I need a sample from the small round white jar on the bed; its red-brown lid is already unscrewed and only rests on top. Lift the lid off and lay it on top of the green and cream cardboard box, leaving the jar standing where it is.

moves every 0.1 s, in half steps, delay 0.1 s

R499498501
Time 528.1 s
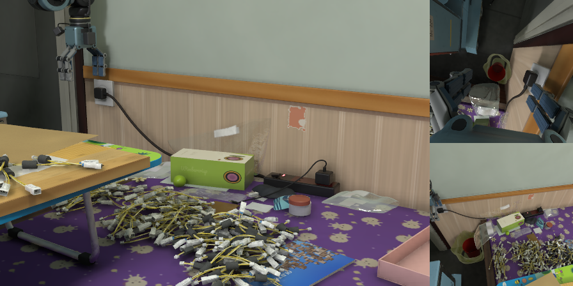C514 R400562691500600500557500582120

R507498493
R522500480
R545500460
R567500443
R583500430
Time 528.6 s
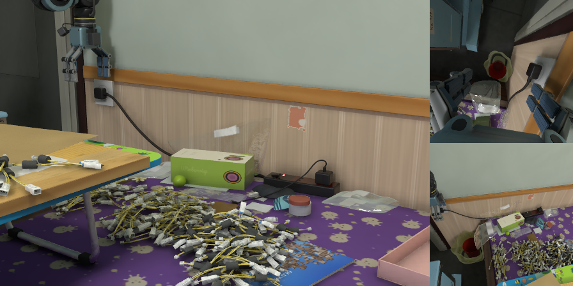C514 R406562686500600500557500582120

R590502423
R592502420
R592504420
R594504421
R592504420
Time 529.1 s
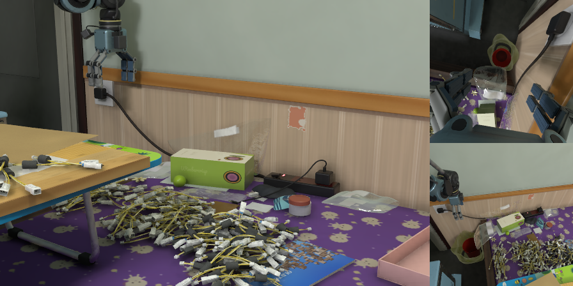C514 R429563666499600501557500582120

R592506420
R592508420499500499494
R594508421
R594508421497500497490
R592510420
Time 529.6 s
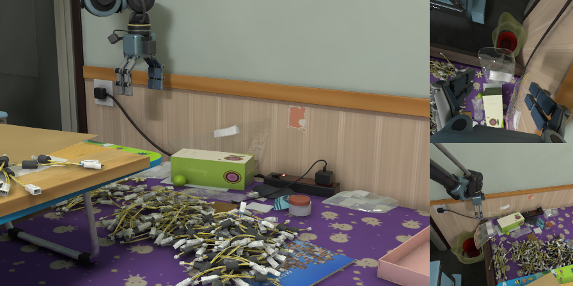C514 R452565646499600501557500582112

R592510420499500499496
R594510421
R594512421499500499496
R592514423
R591514421499500499496
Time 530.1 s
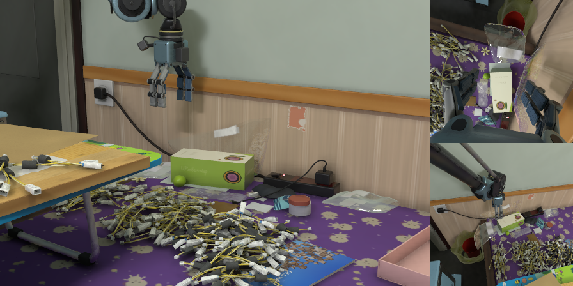C514 R477568625499600500557500582101

R591514421
R592516420499500499497
R594518421
R592520423500500497496
R592520423
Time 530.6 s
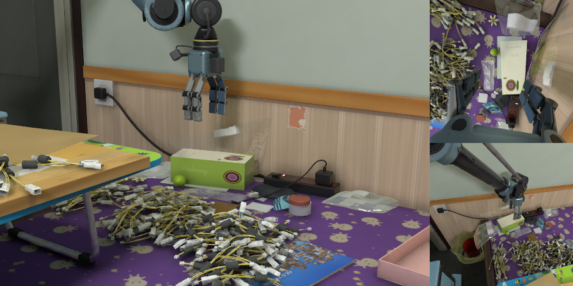C514 R500573605499600501557500582089

R591522421499500499496
R592522423
R591524424499500499496
R591528424
R590530425
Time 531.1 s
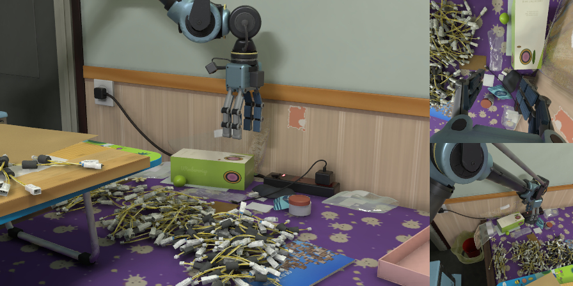C514 R523579585499600500557500582081

R590534425
R588536424
R585540427
R580544433
R564542445
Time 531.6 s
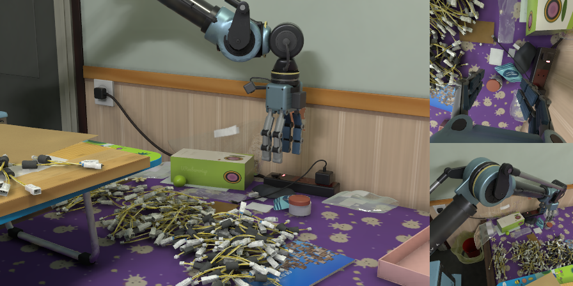C514 R545588567499600501557500582081

R546538461
R527522478
R513510493
hold
hold
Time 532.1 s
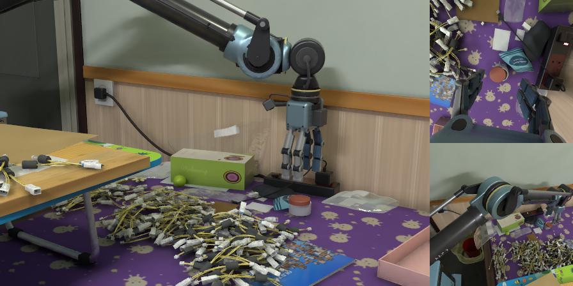C514 R551594561499600500557500582081

hold
hold
R500496503
R500494503
hold
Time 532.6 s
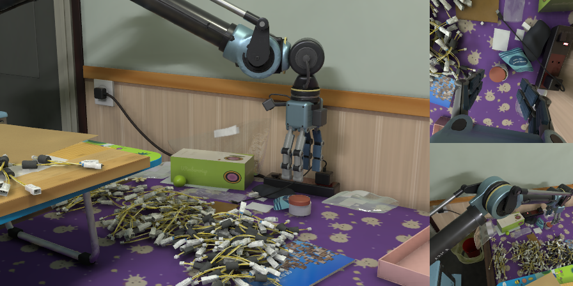C514 R552594561500600500557500582081

hold
hold
R496510493500500500496
R493526487500500500490
R493548485
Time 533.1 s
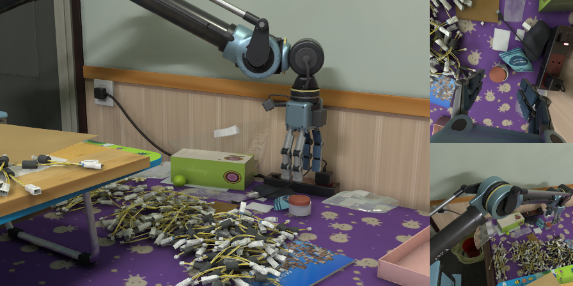C514 R551596560500600500557500582081

R494556489500500500484
R496552493
R497532497500500500490
R499516501
hold
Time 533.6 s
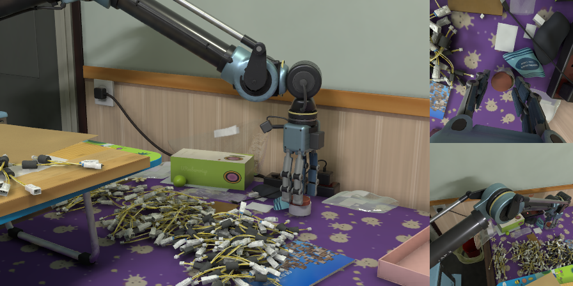C514 R550607558500600500557500582059

R499498501
R500498500499500499485
hold
hold
hold
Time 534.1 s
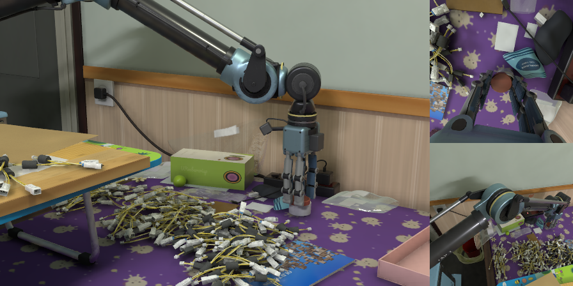C514 R550607558500600500557500582047

R499494501
R499484501
R500468500
R500446500
R500430500
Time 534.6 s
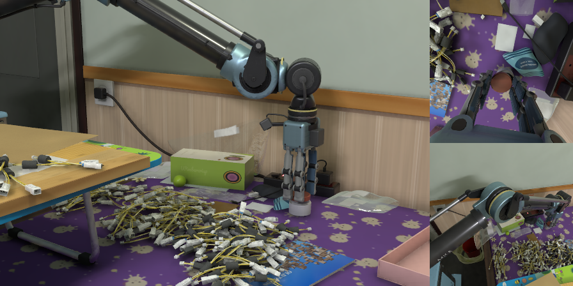C514 R550604558500600500557500582047

R499428501
R499444501
R499468501
hold
R500496500
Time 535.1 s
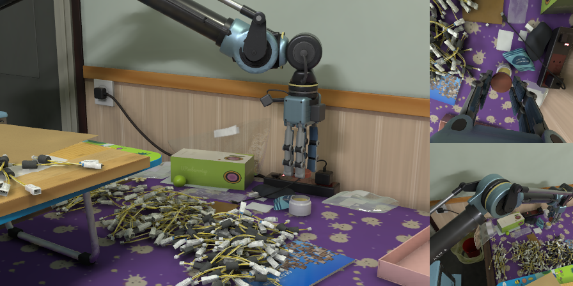C514 R550591558500600500557500582047

hold
hold
hold
R490494513
R476488527
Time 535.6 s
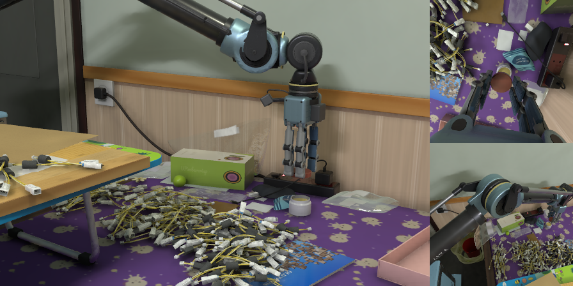C514 R550591558500600500557500582047

R460482550
R447482566
R437480579
R432482581
R429482587
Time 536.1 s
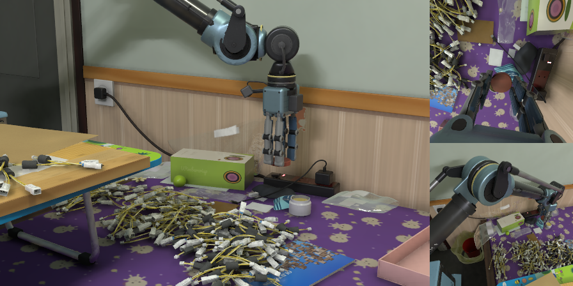C514 R538588573501600499557500582047

R427486586
R429488587
R430492586
R429496587
R429500587
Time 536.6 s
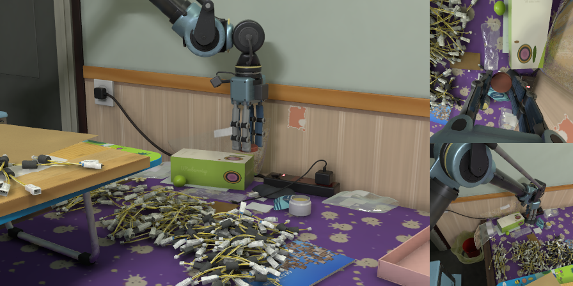C514 R520585594501600499557500582047

R429504587
R430512586
R436524577
R446536564
R464538543
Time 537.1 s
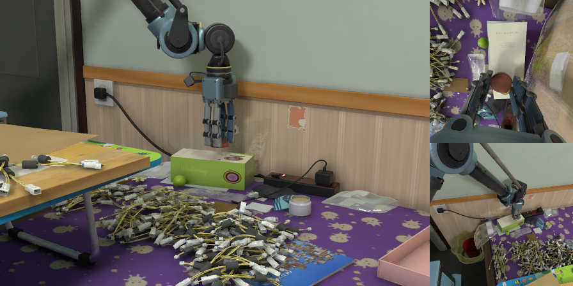C514 R502590616501600499557500582047

R480536523
R496526507501500501500
R499518501
R500508500
hold
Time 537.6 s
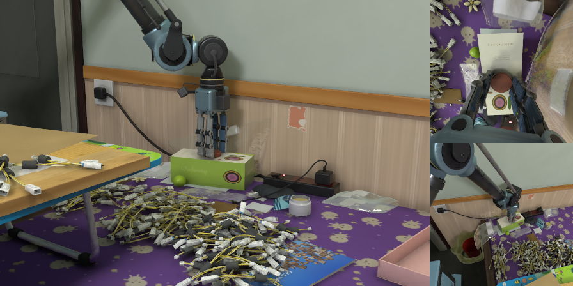C514 R500597618500600500557500582047

hold
hold
hold
hold
hold
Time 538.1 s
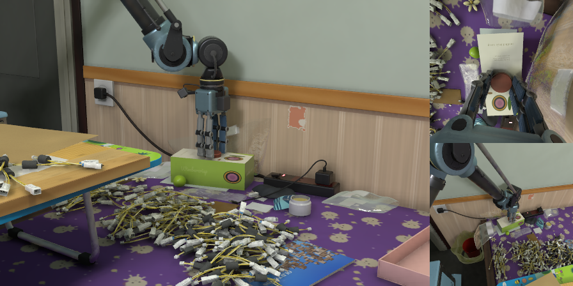C514 R500597618500600500557500582047

hold
hold
R499500499500500500517
hold
hold
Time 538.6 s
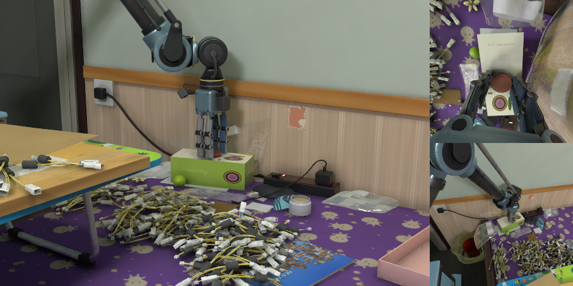C514 R500597618500600500557500582058

hold
R499488501
R499474501
R496450501500500500506
R490428502
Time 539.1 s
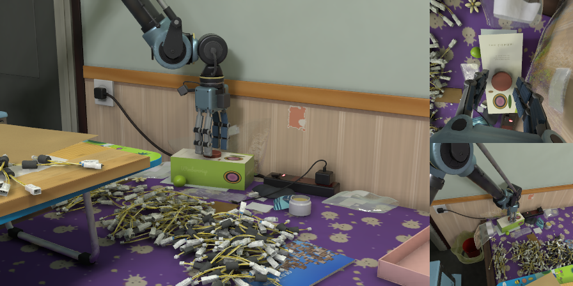C514 R500594618500600500557500582064

R480412500500500500508
R472410498
R469422498500500500505
R472442498
R480466500
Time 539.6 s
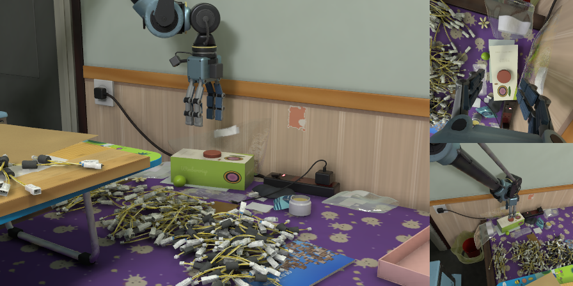C514 R494574618500600500557500582080

R489484500
hold
hold
hold
hold
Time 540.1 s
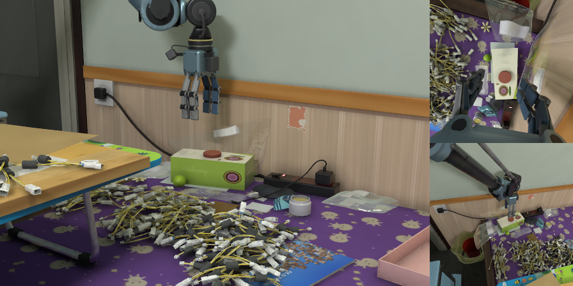C514 R492572618500600500557500582080

hold
hold
hold
hold
hold
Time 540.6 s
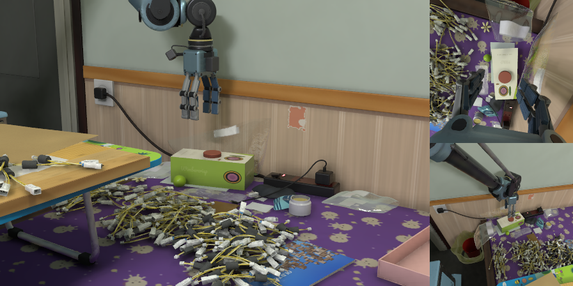C514 R492572618500600500557500582080

hold
hold
hold
hold
hold
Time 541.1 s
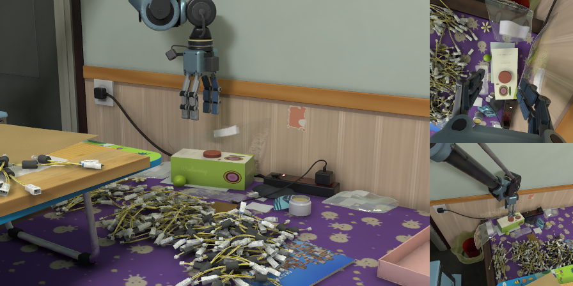C514 R492572618500600500557500582080

hold
hold
hold
hold
hold
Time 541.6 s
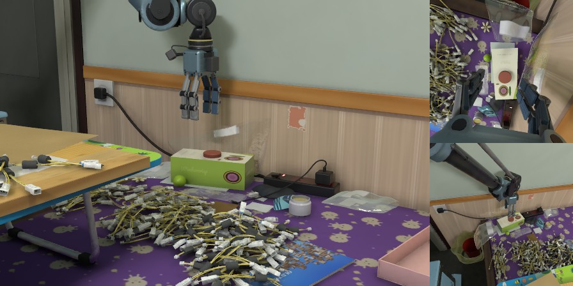C514 R492572618500600500557500582080

done
